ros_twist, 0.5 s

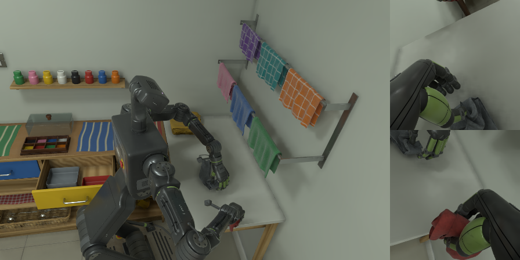R 355 -325 246, 8 4 -100, 84 54 9, 14, tips 14 26 125, 22 54 126, 4 56 126, -13 49 122, -28 50 109. L 418 -87 208, -2 12 -99, -17 98 12, 32, tips 15 -23 124, 21 -70 126, 4 -70 125, -13 -71 122, -27 -73 109. Base. Camera -252 -944 1383, 40 69 -60, 90 -44 10

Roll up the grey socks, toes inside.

right_twist: {linear: {x: 0.000, y: 0.000, z: 0.000}, angular: {x: 0.00, y: 0.00, z: 0.00}}
right_gripper: {position: 0.000}
right_thumb: {thumb_x: 0.000, thumb_y: 0.000, thumb_z: 0.000}
right_index: {index_x: 0.000, index_y: 0.000, index_z: 0.000}
right_middle: {middle_x: 0.000, middle_y: 0.000, middle_z: 0.000}
right_ring: {ring_x: 0.000, ring_y: 0.000, ring_z: 0.000}
right_little: {little_x: 0.000, little_y: 0.000, little_z: 0.000}
left_twist: {linear: {x: -0.009, y: 0.045, z: -0.029}, angular: {x: 0.00, y: 0.00, z: 0.00}}
left_gripper: {position: 0.033}
left_thumb: {thumb_x: 0.000, thumb_y: 0.000, thumb_z: 0.000}
left_index: {index_x: 0.000, index_y: 0.000, index_z: 0.000}
left_middle: {middle_x: 0.000, middle_y: 0.000, middle_z: 0.000}
left_ring: {ring_x: 0.000, ring_y: 0.000, ring_z: 0.000}
left_little: {little_x: 0.000, little_y: 0.000, little_z: 0.000}
cmd_vel: {linear: {x: 0.000, y: 0.000}, angular: {z: 0.000}}
